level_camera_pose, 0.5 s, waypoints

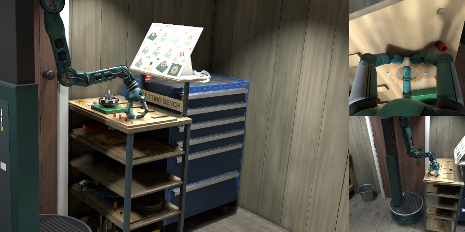R -168 543 2109, 0 100 0, -100 0 7, 20, tips 0 -17 136, 15 9 136, -17 10 137. Base. Camera 1395, 1 24 97, 100 -6 0
R458636777500600500400500507020t500500500i500500500m500500500 B500500500

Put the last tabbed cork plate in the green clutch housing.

R458631778500600500400500505005t500501499i496498498m506497497
